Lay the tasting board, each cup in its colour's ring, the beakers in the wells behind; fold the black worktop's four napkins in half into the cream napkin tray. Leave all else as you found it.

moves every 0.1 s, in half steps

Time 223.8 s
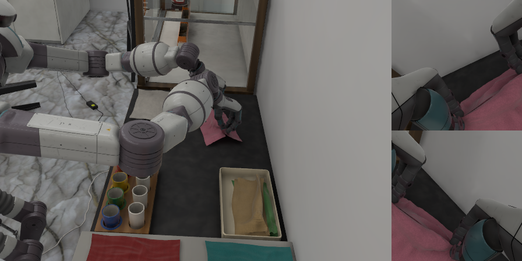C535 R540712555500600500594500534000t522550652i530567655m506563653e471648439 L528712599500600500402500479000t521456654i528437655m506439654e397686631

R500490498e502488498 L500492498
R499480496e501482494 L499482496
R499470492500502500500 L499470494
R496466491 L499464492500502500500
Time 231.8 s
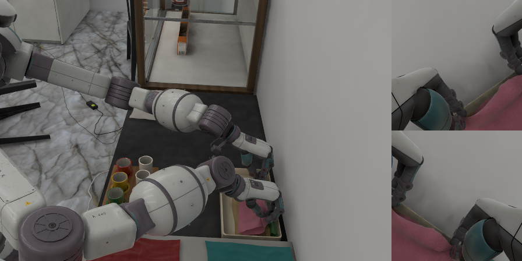C535 R562710441526596501596474504000t522549652i529567655m506563653e439647361 L564710486526597497404526510000t523455653i535438655m506439654e438683564

Rt500486501i501513500m500518502 Lt498510500i496482500m499482500
Rt499484502i500514501 Lt500513501i498482500m500482501
Rt499490501i500508501 Lt500509501i499490499m500489501
Rt500497500i500502500 Lt500503500m500497500
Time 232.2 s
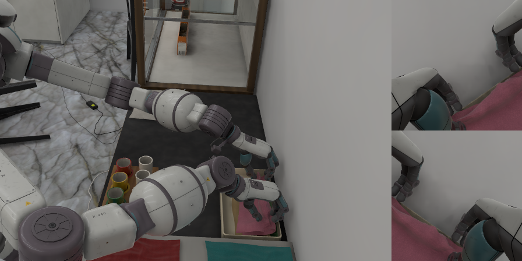C535 R562710441526596501596474504025t521535653i530581655m506580655e439647361 L564710486526597497404526510025t521465653i530419655m506419654e438683564

hold
Li500501500m500501500
hold
hold
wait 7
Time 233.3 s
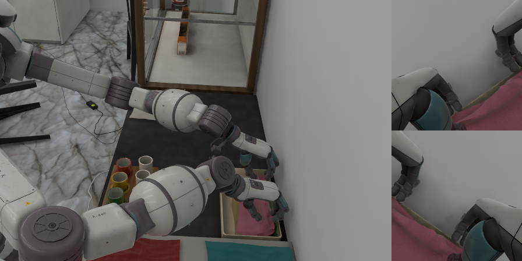C535 R562710441526596501596474504025t522535653i530581655m506581655e439647361 L564710486526597497404526510025t521465653i529420654m506419654e438683564

R500496500500500502500 L500496500
R500490500 L498490500500500502500
R498482500498500502500 L498482500
R498476500499500504500 L498476500501500504500
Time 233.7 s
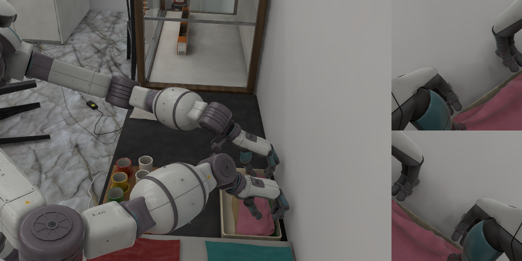C535 R562708441525597501597475505025t522535653i530581655m506581655e439647361 L564708486525597498404525510025t521465653i529420654m506419654e438682565

R496468501e502480500 L496470501501500506500
R493464503501500504500 L492464501499500506500
R485460507500500508500 L485460507500500508500
R478462512498500513500 L478460512502500510500
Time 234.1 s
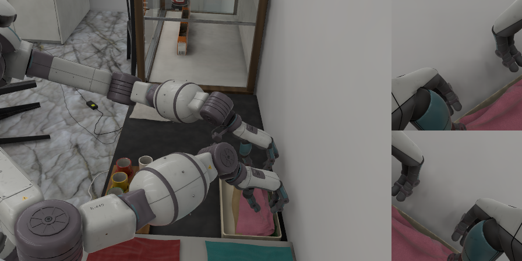C535 R559700442520598501598480504025t522535653i530581655m506581655e439643361 L561700487519598498402520510025t521465653i529420654m506419654e440678565

R471462520498500513500 L471462520502500512500
R466466523500500512500 L466468523500500512500
R466470523500500512500 L468472524500500512500
R469474520500500512500 L469474520502500512500
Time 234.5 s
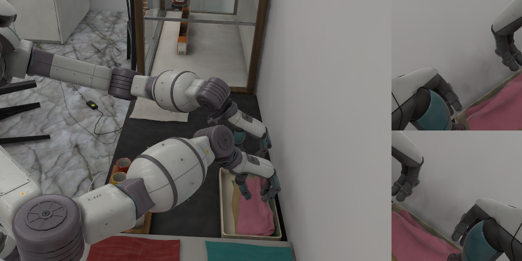C535 R552693447512599501599488505025t522535653i530581655m506581655e439639361 L554693492511599498401512510025t521465653i529420654m506419654e440675570

R473480519500500510500 L473478517502500510500e502482520
R478484514500500508500 L478482514501500508500
R482486512499500506500 L484486513501500508500
R486490511499500504500 L487488508
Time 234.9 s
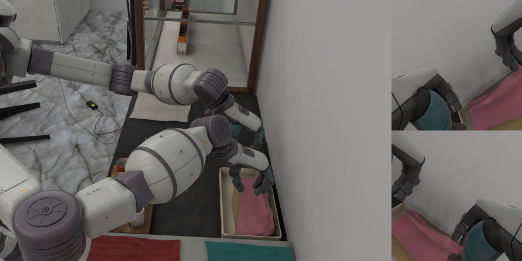C535 R547690450507600500600493504025t522535653i530581655m506581655e440637362 L549690495506600500401506510025t521465653i529420654m506419654e440673573

R493494505 L493494503
R498498502500500502500 L496498501500500502500
hold
hold
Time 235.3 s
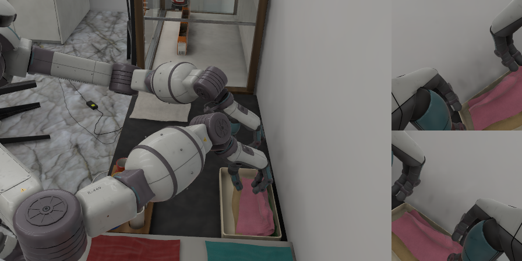C535 R547689450505600501600495504025t522535653i530581655m506581655e440637362 L548689495505600500401505510025t521465653i529420654m506419654e440672574

R502506500t500501500i500499500m500498500 L502508498t500499500i500501500m500501500
R502512498500498498500t500504500i500495500m500495500e500498500 L503514493500502498500t500496500i500504500m500504500
R504518497500494498500m500495500 L504520489500504498500m500504500
R506520497499494496500t500504500i500495500m500495500 L506522487499506496500t500496500i501504500m500504500
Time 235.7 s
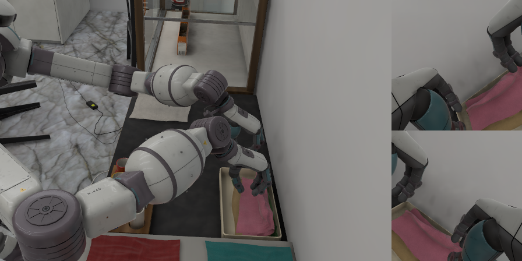C535 R547692450507600500600493507017t522539653i530576655m506576655e440637362 L549692494506600499401506512018t522462653i529423654m506423654e440674573

R506526497501494496500t500503500i500496500m500496500 L507528484499508496500t500496500i501504500m500504500
R507532497501492496500t500503500i500497500 L507534482499508496500i500504500m500504500
R509536494501492496500t500503501 L508538478497510494500t500501500i499500500m500499500
R509540492501490494500t500501500i500498500m500499500 L509542474497510493500t500495499i500503499m500501500
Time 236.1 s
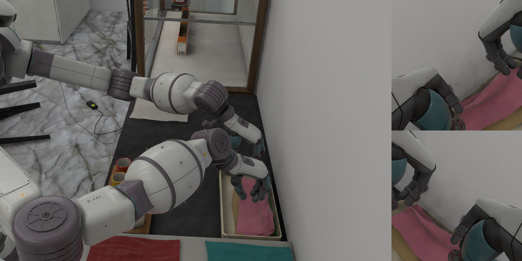C535 R549699449510600501599490513010t522542653i530573655m506573655e439640361 L551700489510600498402510518013t522459653i529426654m506426654e438678571

R509546494501488494500t500506499i500495499m500497499 L510544478499512492500t500499500i500501500
R509548494501488494500t499501500i500499500m500500499e493514493 L508546480499512494500t500499500m500501500
R511548496501492496500i500502500m500501500e498512498 L510544486499508496500t500494498i500504499m500502499
R512544498502496498500e500514502 L510544490t500500501i500500501m500501500
